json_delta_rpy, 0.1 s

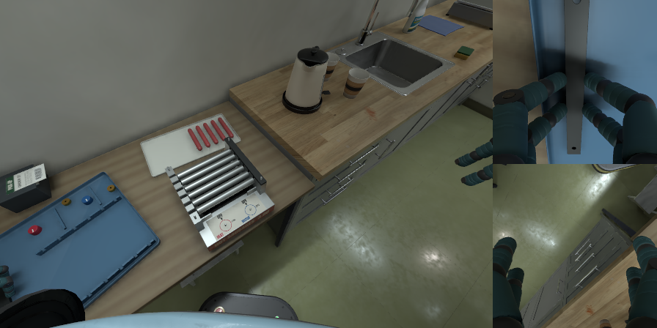R 327 -387 1071, 0 0 -100, 21 98 0, 112, tips 19 -66 131, 19 66 131, -19 66 131, -19 -66 131. L 126 593 756, 0 0 -100, 79 -61 0, 14, tips 19 16 130, 19 -15 131, -19 -15 131, -19 15 131. Base. Camera 123 6 1344, 59 5 -81, 8 -100 0

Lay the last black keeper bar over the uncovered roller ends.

{"left": {"position": {"x": 0.2, "y": 0.2, "z": 7.1}, "grip": 0.01}}
